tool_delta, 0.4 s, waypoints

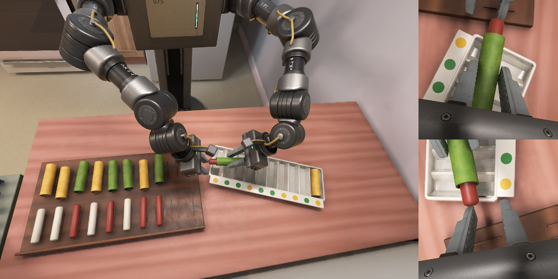R 51 644 261, 50 87 2, 4 0 -100, 31. L 140 634 282, -57 82 -2, -4 0 100, 27. Base. Camera 725, 9 87 49, 99 -10 0

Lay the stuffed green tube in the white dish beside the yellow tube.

R524501511500500500500 L500500500500500500497 B500500500
